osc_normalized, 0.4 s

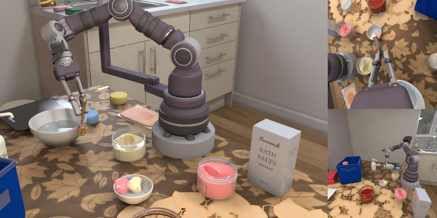R 261 -75 164, 8 62 -78, 98 -21 -7, 6. Camera 645 576 492, -64 -65 -41, -71 70 1

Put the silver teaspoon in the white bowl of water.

[0.008, -0.393, 0.029, -0.036, 0.013, -0.047, 1.00]
